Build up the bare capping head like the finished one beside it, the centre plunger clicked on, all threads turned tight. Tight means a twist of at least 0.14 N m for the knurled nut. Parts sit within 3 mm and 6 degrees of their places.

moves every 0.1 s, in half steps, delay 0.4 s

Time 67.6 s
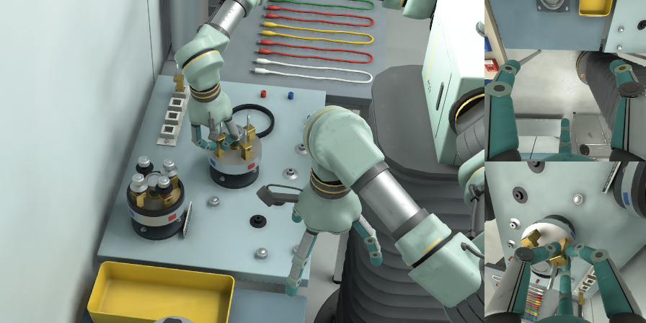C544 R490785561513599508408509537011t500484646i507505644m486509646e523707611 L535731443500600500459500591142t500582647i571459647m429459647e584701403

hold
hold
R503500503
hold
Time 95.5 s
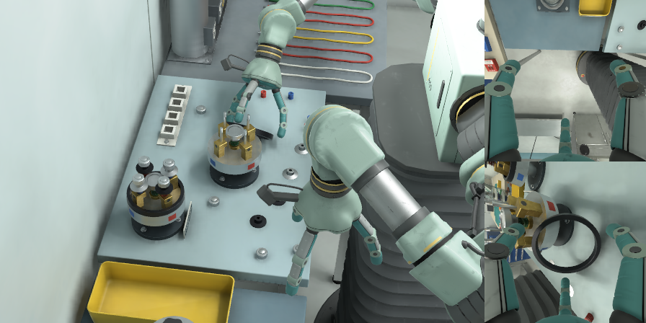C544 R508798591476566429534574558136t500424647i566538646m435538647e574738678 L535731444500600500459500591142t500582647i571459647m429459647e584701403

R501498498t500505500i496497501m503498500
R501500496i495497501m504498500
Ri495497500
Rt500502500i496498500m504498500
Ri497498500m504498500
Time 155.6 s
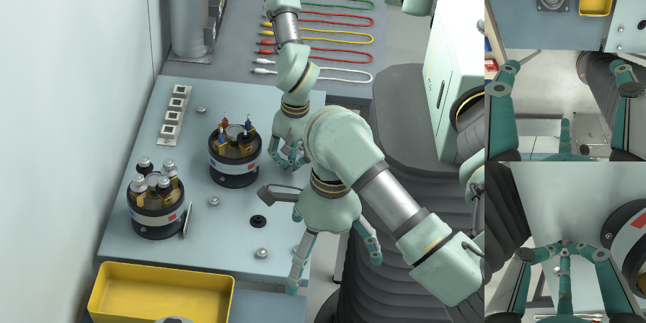C544 R531801567500600500427500568012t500485646i511507646m488507646e528715632 L535731443500600500459500591142t500582647i571459647m429459647e584701403

R421400526500568500500
R428424524500562500500
R445458519500548500500
R466492514500530500500
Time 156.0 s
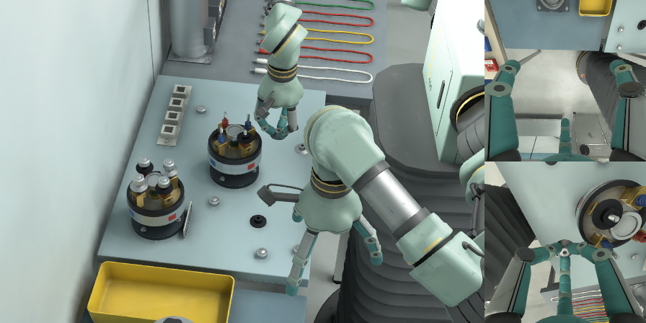C544 R521779569500600500447500585012t500485646i511507646m488507646e531701636 L535731443500600500459500591142t500582647i571459647m429459647e584701403

R483514507
R494522504500506500500
R499516502
hold
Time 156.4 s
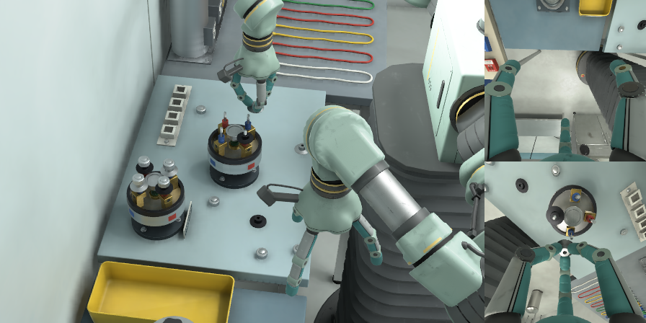C544 R509765573500600500480500598012t500485646i511507646m488507646e534694638 L535731443500600500459500591142t500582647i571459647m429459647e584701403

hold
hold
hold
R503506503
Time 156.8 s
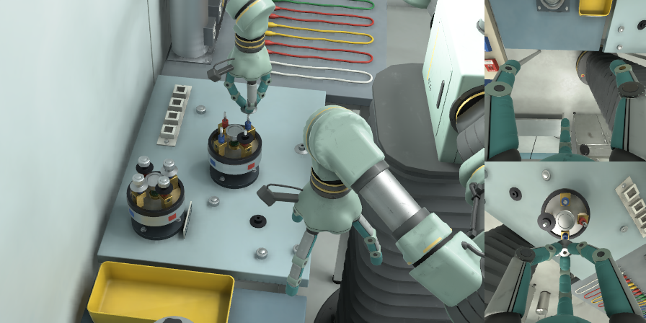C544 R507768574501600500486500599012t500485646i511507646m488507646e533696638 L535731443500600500459500591142t500582647i571459647m429459647e584701403

R503512503
R503516503
R501514503
R502512501
R502512501
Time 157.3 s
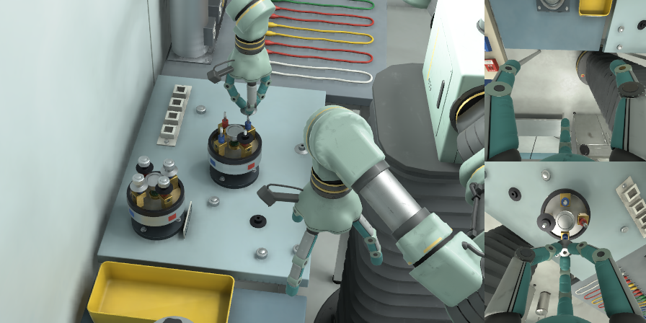C544 R507768573500600500486500599012t500485646i511507646m488507646e533696638 L535731443500600500459500591142t500582647i571459647m429459647e584701403

hold
hold
hold
hold
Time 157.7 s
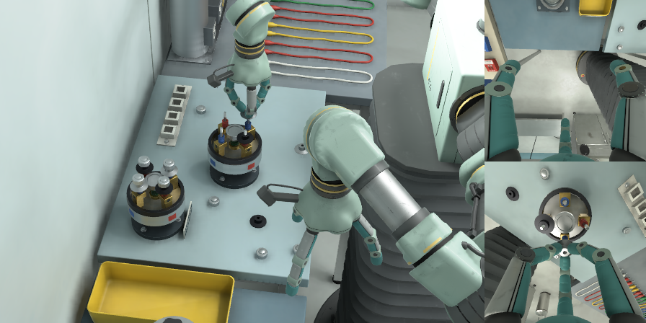C544 R507771574501600500486500599012t500485646i511507646m488507646e532698638 L535731443500600500459500591142t500582647i571459647m429459647e584701403

R503514503
R503528503
R503532503
R501522503
R502510501i491493495
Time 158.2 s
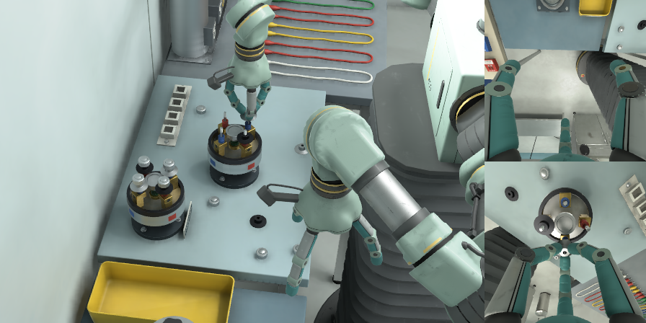C544 R507772573500600500486500599012t500485646i511507646m488507646e532699638 L535731443500600500459500591142t500582647i571459647m429459647e584701403

hold
hold
hold
hold
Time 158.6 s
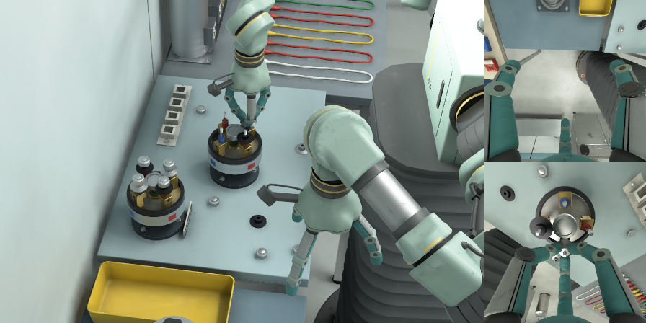C544 R507777574500600500486500599012t500485646i511507646m488507646e532702638 L535731443500600500459500591142t500582647i571459647m429459647e584701403

R501496503t500506498i493495496m506496497
R501492503t500502499i497498499m502499499
R503472497t500499500i501500500m499500500
R505452485500504500500t500498500i502501500m498501500
R510442451500512500500t500497500i503502500m497502500
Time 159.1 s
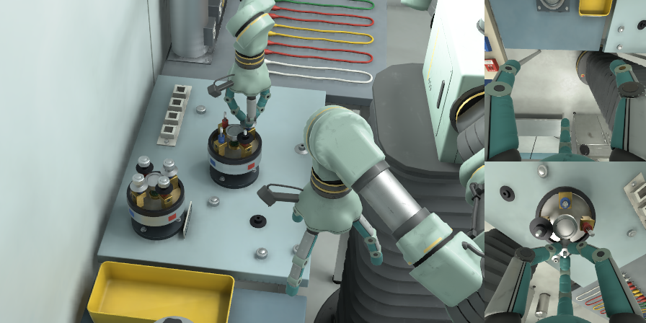C544 R507777573500600500486500599012t500485646i511506646m488507646e531702638 L535731443500600500459500591142t500582647i571459647m429459647e584701403

R517450413500522500500t500496500i504502500m497502500
R523480377500528500500t500494500i507504500m495504500
R524514360500532500500t500495500i506504500m495503500
R525548357500532500500
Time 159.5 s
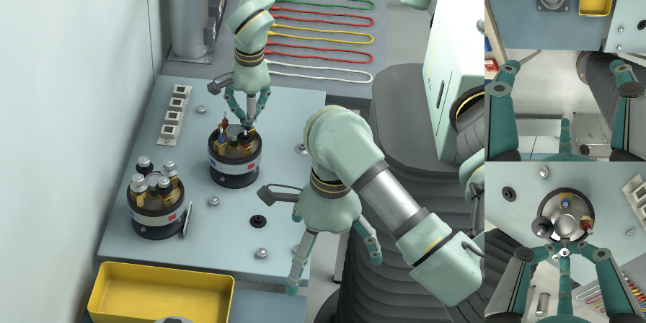C544 R507774573500600500486500599015t500484646i513507647m486507646e532700637 L535731444501600500459500591142t500582647i571459647m429459647e584701403

R525574365500532500500
R523598381499528502500t500499500m499501501
R520616403499524502500
R516620434499516502500
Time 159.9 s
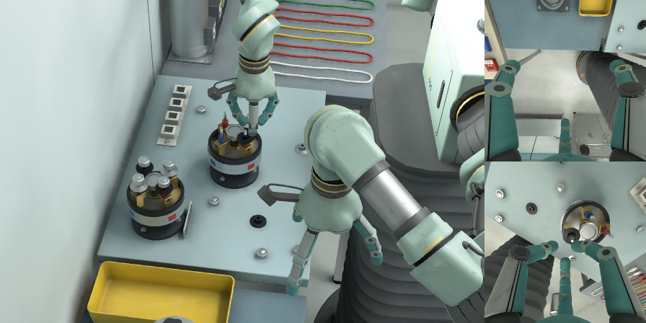C544 R509769556500600500500500600027t500478646i518510646m482511646e527698623 L535731443500600500459500591142t500582647i571459647m429459647e584701403

R511612461497510501500
R506590483
R503566497
R502540501
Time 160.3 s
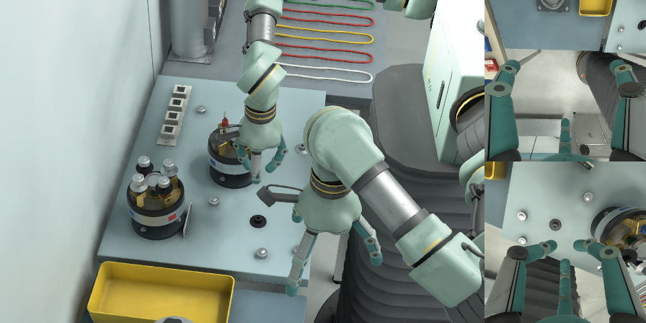C544 R513784536500600501517499599031t500476646i520512647m479512647e522709604 L535731443500600500459500591142t500582647i571459647m429459647e584701403

R503524503500500500500
hold
hold
hold
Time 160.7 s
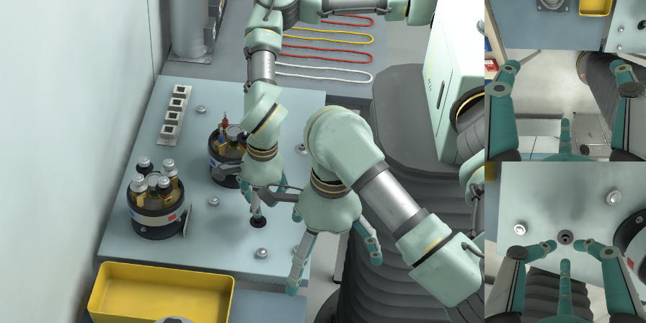C544 R513800530500600500521500598032t500476646i520512647m479512647e521721598 L535731443500600500459500591142t500582647i571459647m429459647e584701403

hold
R499514502t500504500i496498500m505497500
R497528501
R497534501t500504500i496498500m505497500
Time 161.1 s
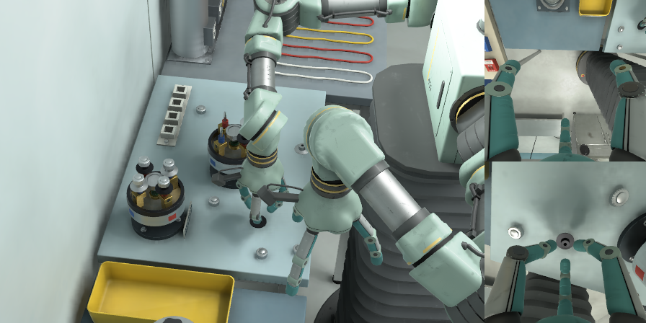C544 R514804530500600500521500598032t500476646i520512647m479512647e521723597 L535731443500600500459500591142t500582647i571459647m429459647e584701403

R500524500t500504500i496497500m505497500
R502512501t500504500i496497500m505497500
Rt500504500i496497500m505497499
Rt500504500i495498500m505497499
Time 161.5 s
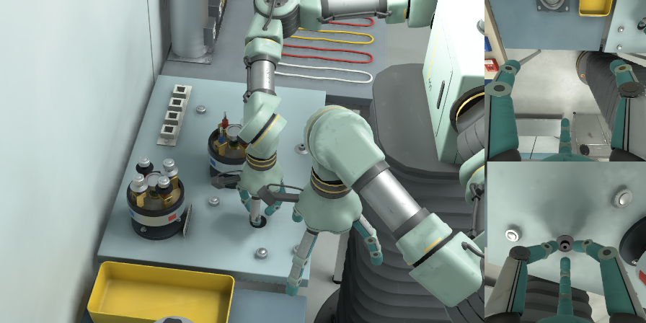C544 R513807530500600500521500598024t500479646i518510647m483510647e522725597 L535731443500600500459500591142t500582647i571459647m429459647e584701403

Rt500504501i499500500m501500500
Rt500502499i496498498m504498498
Rt500505496i492495495m508495495
Rt500507495i488493493m512492493
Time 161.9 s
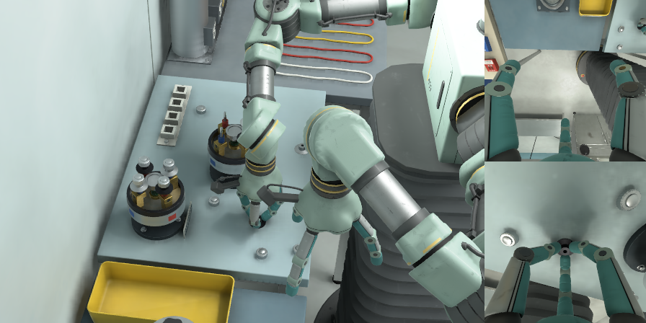C544 R513809530500600500521500598016t500483646i514508647m487507647e522727596 L535731443500600500459500591142t500582647i571459647m429459647e584701403

Ri489494494m511493494
R501492503i490494495m511495494
R504486501
R501462503
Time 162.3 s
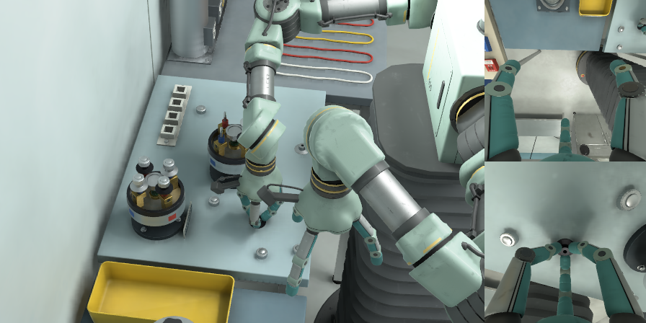C544 R513809530500600500521500598013t500485646i513507646m489506646e522727596 L535731443500600500459500591142t500582647i571459647m429459647e584701403

R504432501e496462505
R499396510e496436520
R491366527500502500500e497420533
R480354552500506500500e502406556
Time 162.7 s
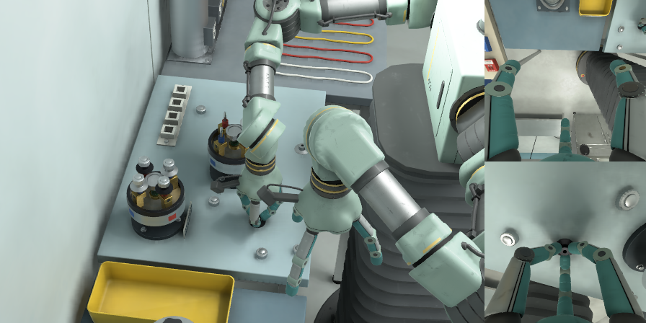C544 R513808530500600500521500598012t500485646i512507646m489506646e522727596 L535731443500600500459500591142t500582647i571459647m429459647e584701403

R469356578500510500500
R461374603500512500500
R453390621500514500500
R447408632500514500500
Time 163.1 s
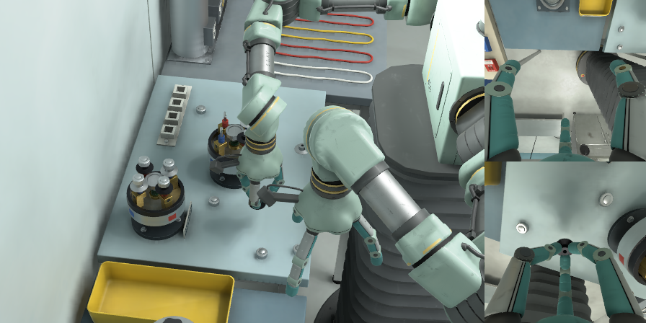C544 R512792532500600500521500598012t500485646i513507646m489506646e521718599 L535731443500600500459500591142t500582647i571459647m429459647e584701403

R444424640501514498500
R446446636501514498500
R451466627501514498500
R460492599502512501500
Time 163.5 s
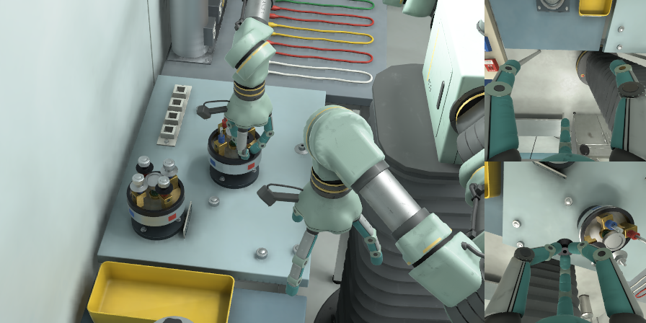C544 R505772548500600500528500596012t500485646i513507646m489506646e523704613 L535731444500600500459500591142t500582647i571459647m429459647e584701403

R476512564
R490524530m509494495
R498524512
R501516503
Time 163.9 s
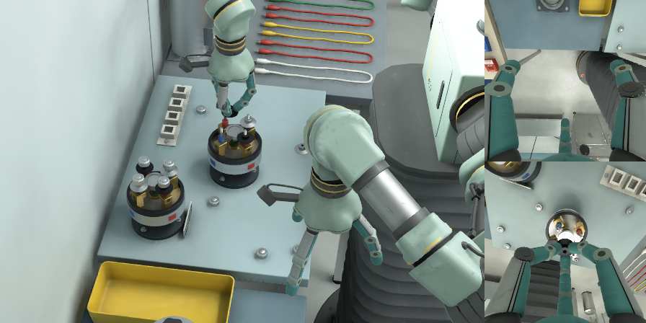C544 R496764569501600499535500594012t500485646i513507646m489506646e529697630 L535731444500600500459500591142t500582647i571459647m429459647e584701403

hold
hold
R503498503
Ri491493495m510495495
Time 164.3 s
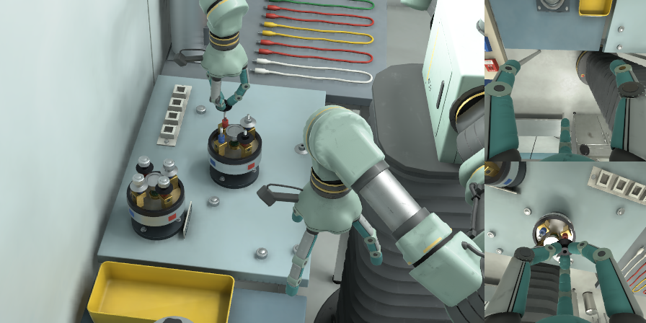C544 R494767575501600500537499593012t500485646i512507646m489506646e531698634 L535731443500600500459500591142t500582647i571459647m429459647e584701403

hold
hold
R506504502
R507510504
R507514504
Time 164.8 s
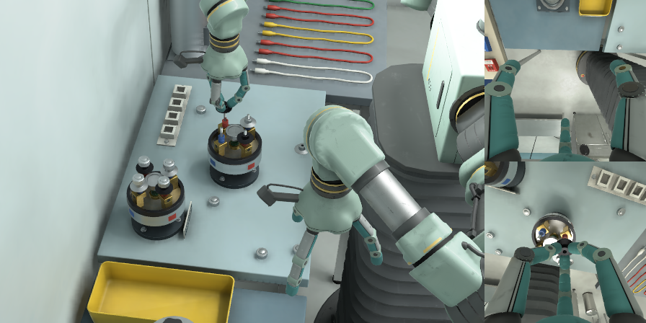C544 R494768575500600500537499593012t500485646i512507646m489506646e531699634 L535731443500600500459500591142t500582647i571459647m429459647e584701403

R505514504
R503512503
R504512501
R502508501
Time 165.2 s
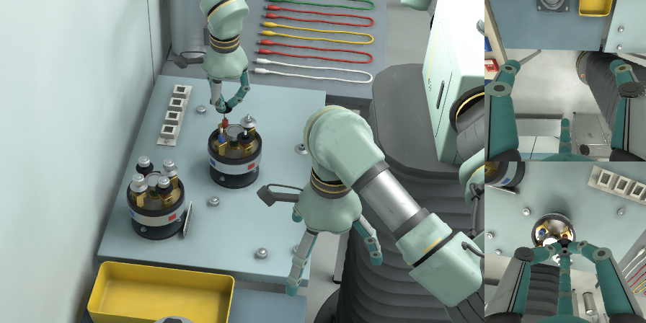C544 R494769575500600501537499593012t500485646i513506646m489506646e531699635 L535731443500600500459500591142t500582647i571459647m429459647e584701403

hold
hold
hold
R503514503
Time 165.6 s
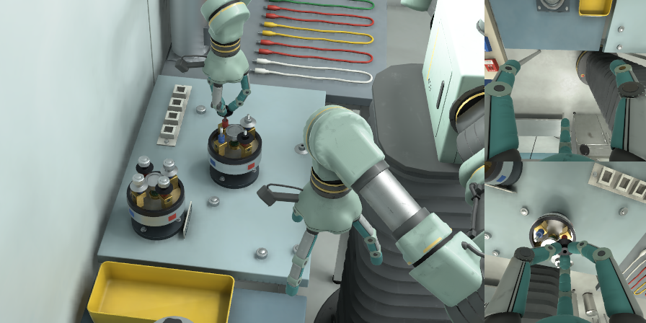C544 R495771575500600501537499593012t500485646i513506646m489506646e530701635 L535731443500600500459500591142t500582647i571459647m429459647e584701403

R503528503
R503532503
R501522503
Ri490495495
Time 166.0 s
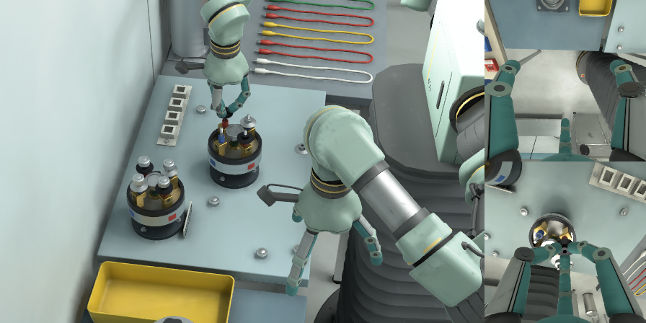C544 R495772575500600501537499593012t500485646i513506646m489506646e530701635 L535731443500600500459500591142t500582647i571459647m429459647e584701403

hold
R504498501
hold
hold
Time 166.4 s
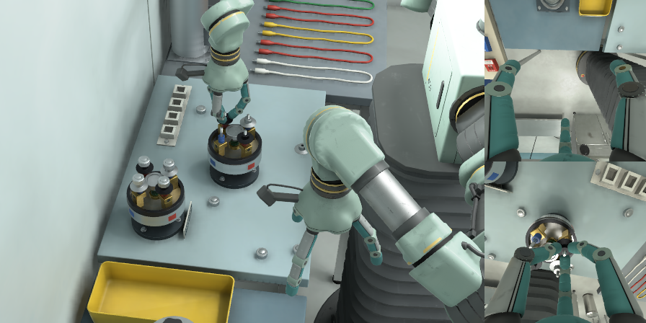C544 R494777575500600501537499593012t500485646i513506646m489506646e530704635 L535731443500600500459500591142t500582647i571459647m429459647e584701403

hold
Rt500504498i495497497m505497497
R503492503t500499500i499500500m501500500
R508472503t500498500i501501500m499501500
R519450506498502499500t500497500i502501500m498501500
R554442514498506499500t500497500i503502500m497502500
R595450526500510500500t500494500i507504500m492505500
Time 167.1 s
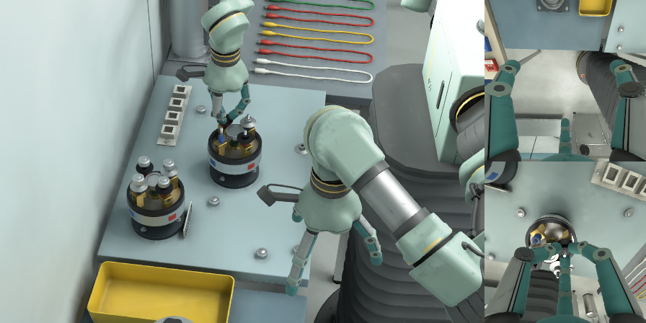C544 R495777575500600501537499593012t500485646i512507646m489506646e530705635 L535731443500600500459500591142t500582647i571459647m429459647e584701403

R630480535500514500500
R647512541500516500500
R648548542500518500500
R643574540500516500500i501501500
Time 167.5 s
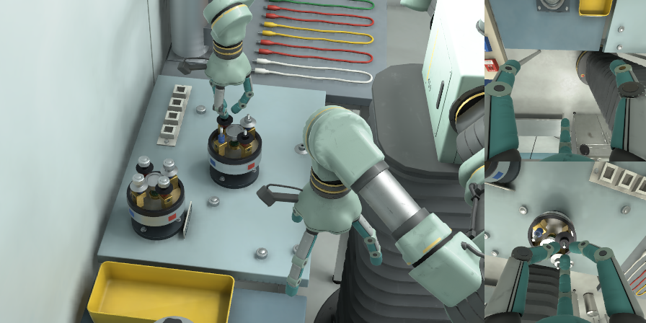C544 R497772576500600500538500592017t500481646i514508646m487507646e531701637 L535731443501600500459500591142t500582647i571459647m429459647e584701403

R626598534501514498500t500500501
R607614528501512498500
R576620519
R549614512
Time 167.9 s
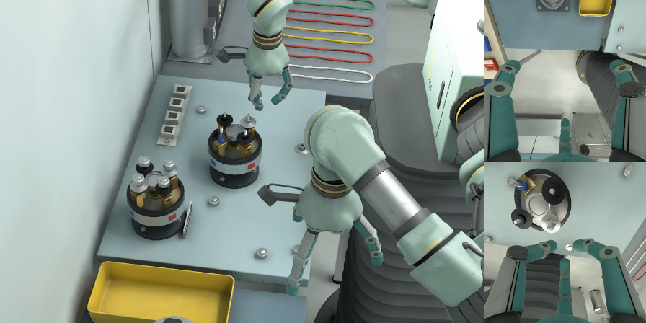C544 R518771582500600500546500589031t500476646i520511646m480511646e538701648 L535731444500600500459500591142t500582647i571459647m429459647e584701403

R523592506498502499500
R511566504
R504540501
R501524503
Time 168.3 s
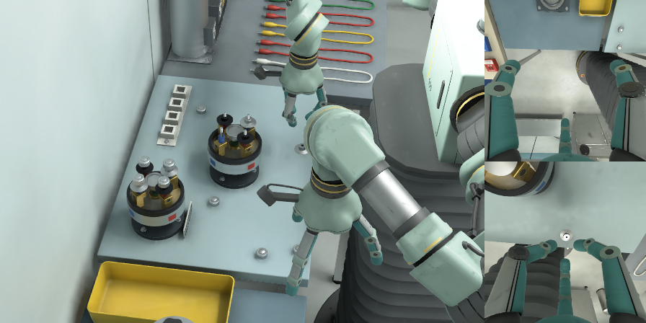C544 R536789586500600501552499585031t500476647i521512646m480512647e541714654 L535731443500600500459500591142t500582647i571459647m429459647e584701403

R502512501
hold
hold
hold
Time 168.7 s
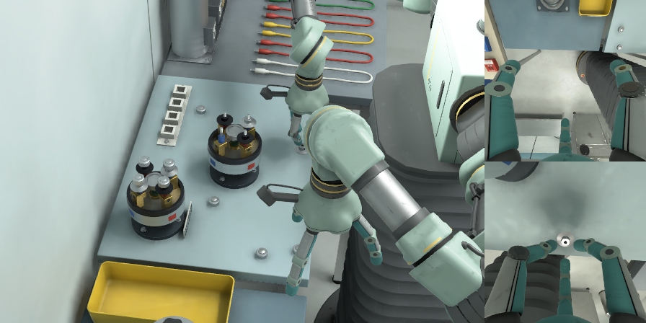C544 R539802587500600500553500585031t500476647i521512646m480512647e541723654 L535731443500600500459500591142t500582647i571459647m429459647e584701403

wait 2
R501514503t500506500i496498500m504498500
R501530504
R501536504t500506500i496498500m504498500
R501528503t500506500i496498500m504498500
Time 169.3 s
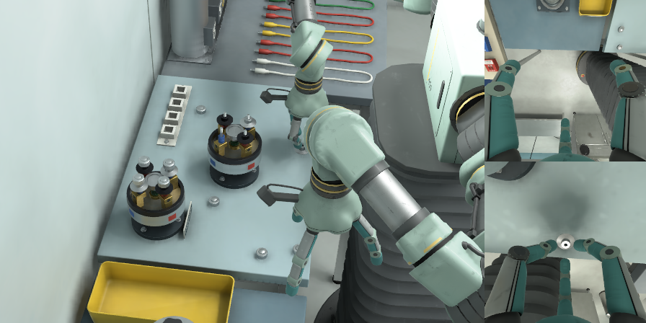C544 R539803587500600500553500585031t500476647i521512646m480512647e541725654 L535731443500600500459500591142t500582647i571459647m429459647e584701403

Rt500506500i496498500m504498500
Rt500506500i496498500m504498500
Rt500506500i496497500m504497500
Rt500502500i499499500m501499500
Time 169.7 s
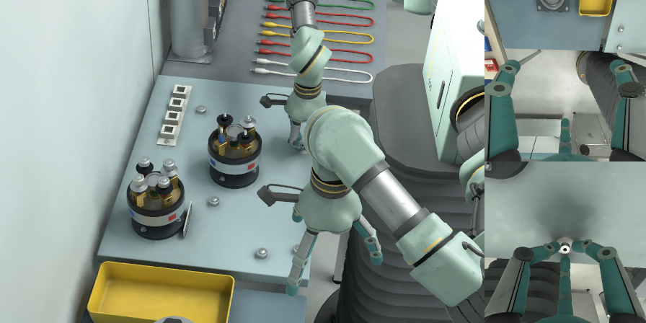C544 R539808587501600500553500585022t500483647i517510647m483510647e541727654 L535731443500600500459500591142t500582647i571459647m429459647e584701403

R503500503t500504498i495497497m505497497
Rt500506495i491495494m510495494
Rt500509495i488493493m512493493
R502498501m511494494
R502492501t500507496
